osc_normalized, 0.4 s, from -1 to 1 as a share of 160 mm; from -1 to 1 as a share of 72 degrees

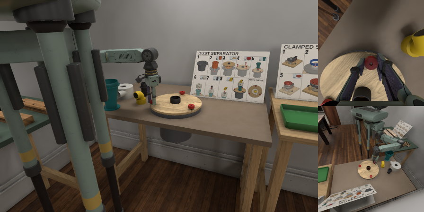R 444 -361 52, 0 0 -100, 98 20 0, 31. Base. Camera -527 -283 437, 91 -10 -40, -13 -99 -5

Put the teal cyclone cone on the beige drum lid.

[0.000, 0.000, 0.000, 0.000, 0.000, 0.000, 0.20, 0.000, 0.000, 0.000]
